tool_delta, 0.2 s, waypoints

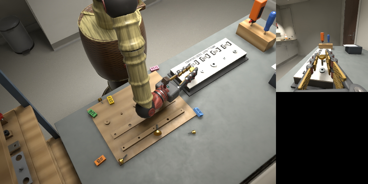R 162 776 652, 74 2 67, 67 0 -74, 27. Base. Camera 891, -8 81 58, 100 9 0

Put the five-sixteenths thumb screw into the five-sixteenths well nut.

R496500500500500500473 B500500500
